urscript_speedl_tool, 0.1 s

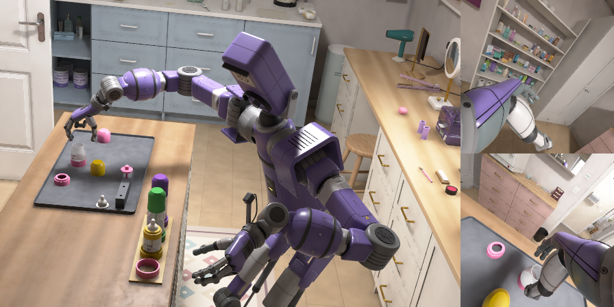R -440 1022 2005, 1 100 0, -100 1 -1, 62, tips 15 8 124, 24 85 125, 6 85 125, -10 40 66. L 15 899 1161, -90 42 -6, -7 0 100, 80, tips 15 1 124, 24 -94 126, 7 -95 125, -10 -41 66. Base. Camera 1155, 5 46 89, 99 -10 0

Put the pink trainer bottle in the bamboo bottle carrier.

speedl(in_tool([-0.064, 0.048, 0.017, 0.00, 0.00, 0.16]), a=5) # right
rq_move(91) # right
set_thumb([0.000, 0.000, 0.000]) # right
set_index([0.000, 0.000, 0.000]) # right
set_middle([0.000, 0.000, 0.000]) # right
set_ring([0.000, 0.000, 0.000]) # right
speedl(in_tool([0.000, 0.000, 0.000, 0.00, 0.00, 0.00]), a=5) # left
rq_move(41) # left
set_thumb([0.000, 0.000, 0.000]) # left
set_index([0.000, 0.000, 0.000]) # left
set_middle([0.000, 0.000, 0.000]) # left
set_ring([0.000, 0.000, 0.000]) # left
set_base([0.000, 0.000, 0.00])
